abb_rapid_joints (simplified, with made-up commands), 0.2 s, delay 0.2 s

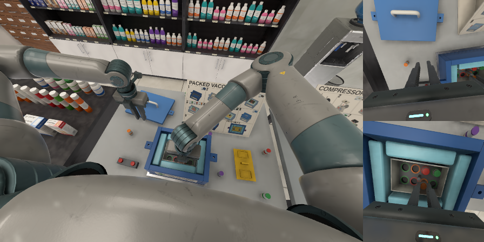R joints 86 -1 -118 133 -113 73 -41, 281 34 87, 0 0 -100, -2 -100 0, 21. L joints 95 59 -109 135 82 -78 -104, 429 281 178, 0 0 -100, -1 -100 0, 24. Torso joints 766. Base. Camera 123 15 697, 52 9 -85, 18 -98 0
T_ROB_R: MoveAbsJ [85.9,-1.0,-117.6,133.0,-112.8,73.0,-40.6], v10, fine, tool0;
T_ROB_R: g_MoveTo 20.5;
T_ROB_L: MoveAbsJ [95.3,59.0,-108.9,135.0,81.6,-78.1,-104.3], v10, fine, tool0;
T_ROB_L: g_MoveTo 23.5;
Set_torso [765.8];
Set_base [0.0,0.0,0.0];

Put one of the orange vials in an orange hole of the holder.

T_ROB_R: MoveAbsJ [85.6,-0.9,-118.0,132.6,-113.3,72.9,-40.8], v10, fine, tool0;
T_ROB_R: g_MoveTo 10.7;
Set_base [0.1,0.1,0.0];
